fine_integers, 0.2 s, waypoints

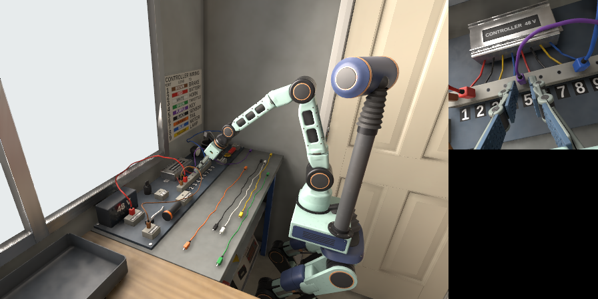R 591 8 69, 58 0 -82, 1 -100 0, 22. Base. Camera 47 1017 678, 35 -85 -40, -92 -39 3
59081,753,6929,-29913,-70,-9491,2190,0,0,0

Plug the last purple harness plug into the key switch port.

57923,756,9171,-29944,-153,-9467,2194,-14,6,1
